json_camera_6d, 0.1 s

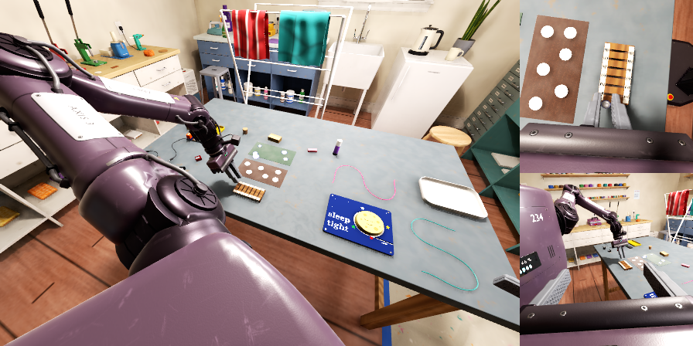R 279 176 204, -76 -42 50, 65 -55 52, 110. L -84 17 684, 43 72 54, -35 69 -64, 15. Camera 551, 0 -70 -72
{"right": {"position": [0.279, 0.176, 0.204], "rotation": [-0.063, -0.721, -0.690, 0.651, -0.553, 0.520], "gripper": 0.110}, "left": {"position": [-0.084, 0.017, 0.684], "rotation": [0.832, -0.089, -0.548, -0.347, 0.687, -0.638], "gripper": 0.015}}

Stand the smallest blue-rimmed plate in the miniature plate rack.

{"right": {"position": [0.279, 0.176, 0.205], "rotation": [-0.063, -0.721, -0.690, 0.651, -0.554, 0.519], "gripper": 0.110}, "left": {"position": [-0.073, 0.022, 0.676], "rotation": [0.885, 0.045, -0.462, -0.367, 0.678, -0.637], "gripper": 0.012}}
